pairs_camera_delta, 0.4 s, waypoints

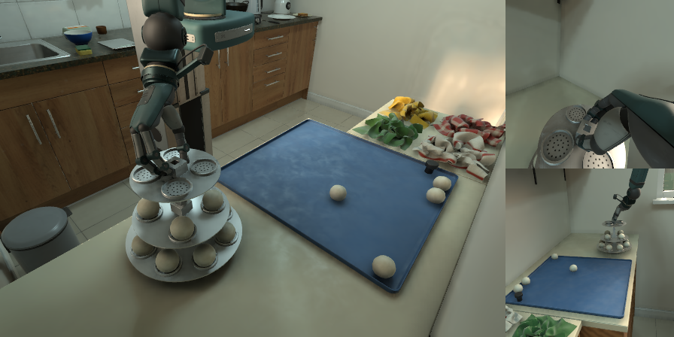R -137 -11 503, 36 87 33, -54 48 -69, 25, tips 15 27 124, 21 67 125, 5 68 125. Base. Camera 494, 3 -81 -59

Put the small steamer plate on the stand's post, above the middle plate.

position x=+0 y=+8 z=+6 rotation rx=+0.4 ry=+0.7 rz=-0.3 grip=-14 thumb thumb_x=+2 thumb_y=+15 thumb_z=-4 index index_x=+0 index_y=-10 index_z=-2 middle middle_x=+0 middle_y=-6 middle_z=-2 | base forward=+0 left=+0 turn_left=-0.1
